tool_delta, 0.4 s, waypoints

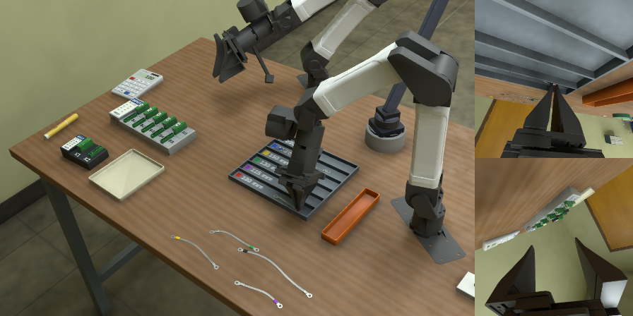R -109 764 1283, -84 37 -39, 29 -31 -91, 75. L 77 860 856, -27 85 -45, 86 -1 -52, 5. Camera 878, -5 64 77, 100 8 0

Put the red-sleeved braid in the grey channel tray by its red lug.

R500500500 L500501500500500500515
